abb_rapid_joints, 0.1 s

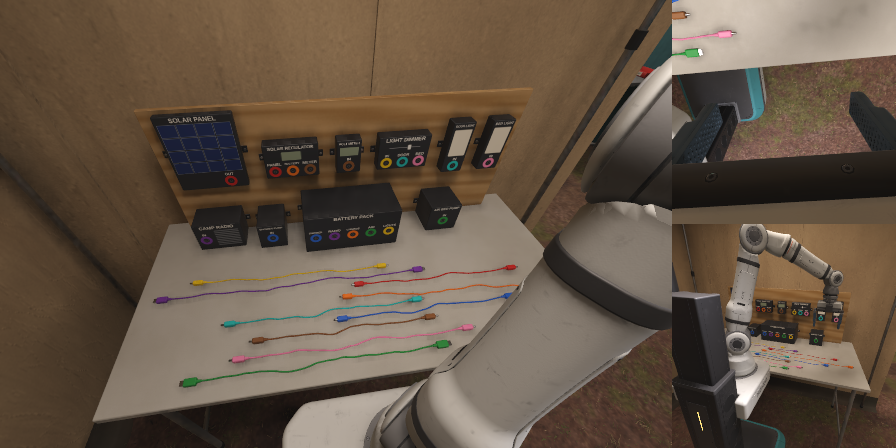R joints 61 7 108 0 64 -61, 276 -383 315, 0 0 -100, 0 -100 0, 110. Torso joints 462. Base. Head -8 44. Camera 5 138 738, 71 -10 -70, -14 -99 0
MoveAbsJ [60.6,7.5,108.2,0.1,64.3,-60.6], vmax, fine, tool0;
g_MoveTo 110.0;
Set_torso [462.3];
Set_base [0.0,0.0,0.0];
Set_head [-8.1,44.1];

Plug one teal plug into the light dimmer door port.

MoveAbsJ [60.5,7.3,108.0,0.1,64.7,-60.5], vmax, fine, tool0;
Set_torso [437.4];
